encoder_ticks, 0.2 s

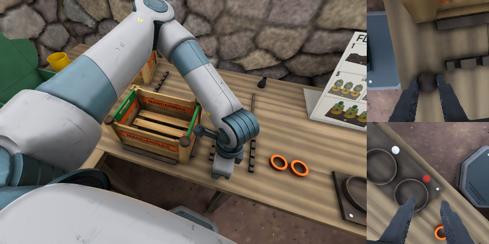R joints 97 84 -75 131 -75 106 9, 385 -441 217, 0 0 -100, -65 76 0, 46. L joints 95 10 -110 134 -100 73 41, 343 -1 17, 0 0 -100, 100 10 0, 32. Torso joints 683. Base. Head 24 53. Camera 122 27 559, 54 24 -80, 40 -92 0
3155,3000,1192,3536,1196,3251,2150,46,3126,2158,793,3572,905,2876,2509,32,683,0,0,2048,2317,2656

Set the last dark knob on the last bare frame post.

3153,3001,1191,3537,1195,3249,2150,46,3182,2170,836,3588,980,2878,2497,23,685,0,0,2048,2316,2655
